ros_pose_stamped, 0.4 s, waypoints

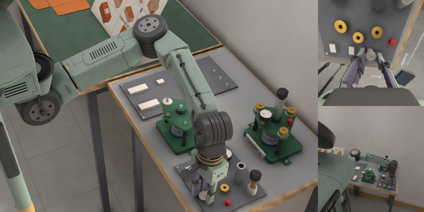R 524 -392 23, -1 0 -100, 9 -100 0, 28. Base. Camera 64 -927 1005, 37 62 -69, 86 -50 1
pose: {position: {x: 0.5244, y: -0.3921, z: 0.0232}, orientation: {x: 0.999, y: 0.043, z: -0.003, w: 0.001}}
gripper: {position: 0.0283}
base: {forward: 0.0000, left: 0.0000, turn_left: 0.000}

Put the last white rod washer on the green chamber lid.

pose: {position: {x: 0.5525, y: -0.2876, z: 0.1189}, orientation: {x: 0.979, y: 0.205, z: 0.000, w: -0.001}}
gripper: {position: 0.0255}
